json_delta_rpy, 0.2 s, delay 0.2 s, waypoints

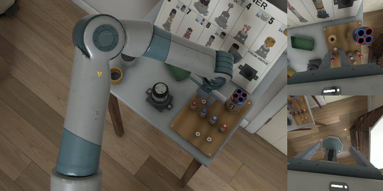R 399 -20 330, 0 0 -100, 0 -100 0, 128. L 577 389 43, 0 1 -100, 34 -94 -1, 30. Camera 202 125 1253, 16 29 -94, 87 -50 -1

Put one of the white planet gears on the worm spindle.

{"right": {"position": {"x": -0.4, "y": 0.0, "z": 0.1}, "rotation": {"roll": 0.1, "pitch": 0.0, "yaw": 0.0}}, "left": {"position": {"x": 1.7, "y": -1.7, "z": -7.2}, "rotation": {"roll": -0.1, "pitch": -0.2, "yaw": -0.2}}}
